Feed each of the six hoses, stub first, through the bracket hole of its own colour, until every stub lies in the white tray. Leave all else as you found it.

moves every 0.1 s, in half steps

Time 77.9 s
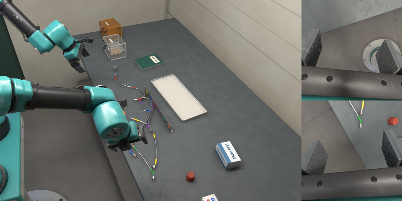C544 R490691395524591535595470511094 L428698515544588516495520402094

hold
hold
R502500506502500499500
R508500514506502498500
R513498523508504497500
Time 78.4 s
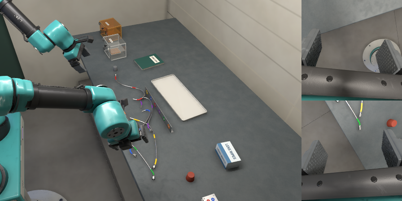C544 R491691397525590537595469510094 L428698515544588516495520402094

R517498532511506494500
R520496540514506492500
R526496548517508492500
R530494555521512491500
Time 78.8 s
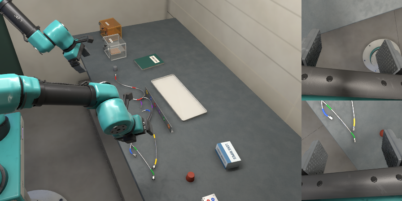C544 R496690407532584545593464501094 L428698515544588516495520402094

R535492562523514490500
R535490566524514489500
R538488569527518487500
R541486574530520487500
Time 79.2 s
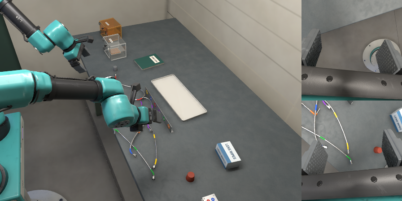C544 R504687421545571555589458482094 L428698515544588516495520402094

R543482576531522489500
R544482574533526487500
R543482573533528487500
R543482570533530487500
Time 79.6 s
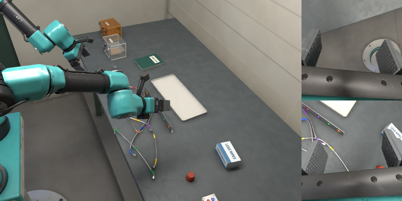C544 R513684437562552559579458455094 L428698515544588516495520402094

R539484568531534489500
R537484562533536490500
R534486557533538490500
R529492551531542491500
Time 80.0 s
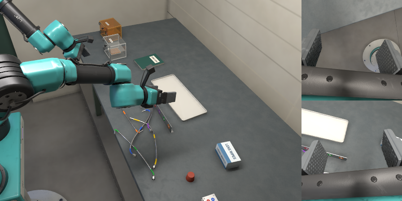C544 R521681450580534550559468426094 L428698515544588516495520402094

R522500546530544493500
R515504539528544494500
R507512532525546496500
R499518526523548497500
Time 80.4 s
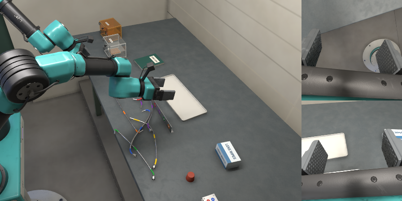C544 R524682458594523525529483406094 L428698515544588516495520402094

R493522523522550499500
R491526522521554501500
R494532525521556504500
R497534530522554509500
